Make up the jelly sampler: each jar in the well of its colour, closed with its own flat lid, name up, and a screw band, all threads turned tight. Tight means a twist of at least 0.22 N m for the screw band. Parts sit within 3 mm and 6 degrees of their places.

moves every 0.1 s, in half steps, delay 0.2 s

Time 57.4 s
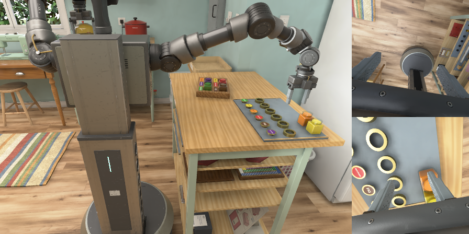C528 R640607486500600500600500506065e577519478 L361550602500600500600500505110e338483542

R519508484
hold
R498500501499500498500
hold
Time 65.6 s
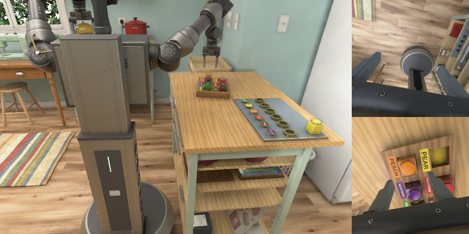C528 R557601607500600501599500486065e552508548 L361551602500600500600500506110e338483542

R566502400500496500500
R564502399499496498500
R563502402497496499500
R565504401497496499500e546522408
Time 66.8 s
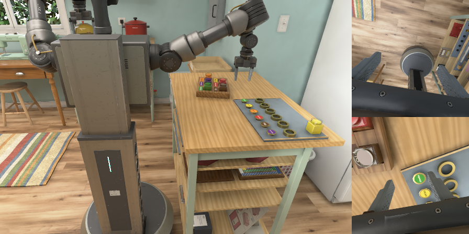C528 R595603548500600501600500495065e576513494 L361550602500600500600500506110e338483542

R566506400500496500500
R565506401499496498500
R566506400499496498500
R566506400499496498500
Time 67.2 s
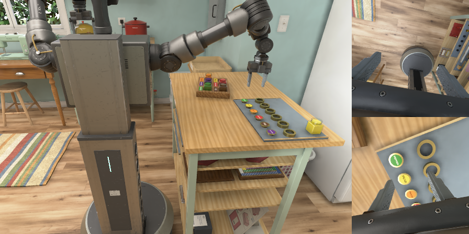C528 R608604528499600500600501498065e574511482 L361550602500600500600500505110e338483542

R565506401500496500500
R565506401500494500500
R565506401
R566508400499496498500
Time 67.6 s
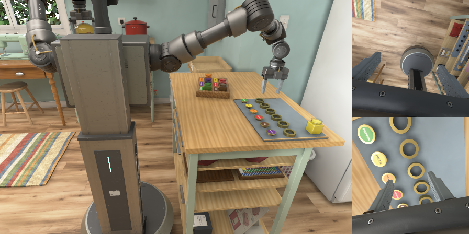C528 R621605509499600500600501501065e573510475 L361550602500600500600500505110e338483542

R565508401499496498500
R565508401499496498500
R565510401499496498500
R566510400499496498500
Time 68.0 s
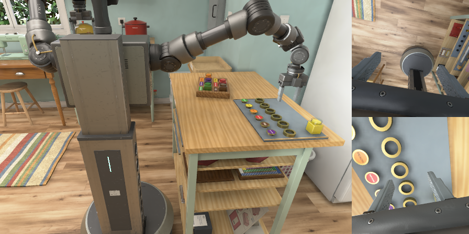C528 R633607489500600501600500504065e574513473 L361550602500600500600500505110e338483542

R565512401500496500500
R562512404500496500500
R554514420
R540512440497496499500
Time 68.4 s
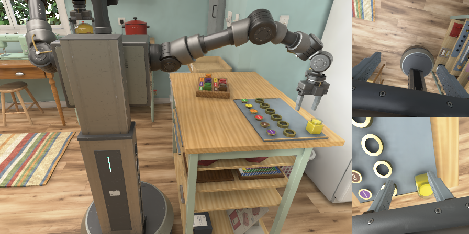C528 R646609469500600501600500507065e578522474 L361550602500600500600500505110e338483542

R522508469
hold
hold
hold
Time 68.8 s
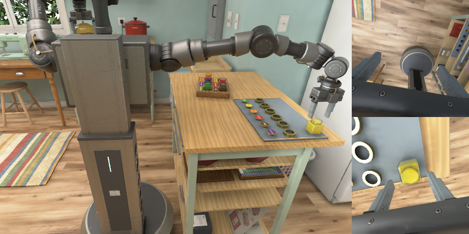C528 R653611459500600500600500509065e582535475 L361550602500600500600500505110e338483542

hold
R497532499500502500500
R496560497
R496568500
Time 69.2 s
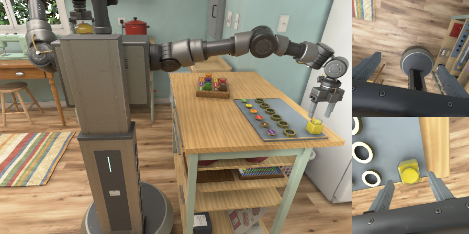C528 R653611459500600500600500509065e582536476 L361550602500600500600500506110e338483542

R499548498
R500528500
R499512498
hold
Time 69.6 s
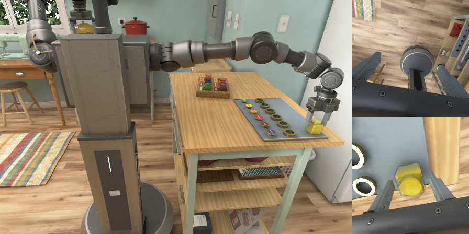C528 R653623459500600500600500508065e583541474 L361550602500600500600500505110e338483542

hold
R500500500
R500500500500500500472
hold
hold
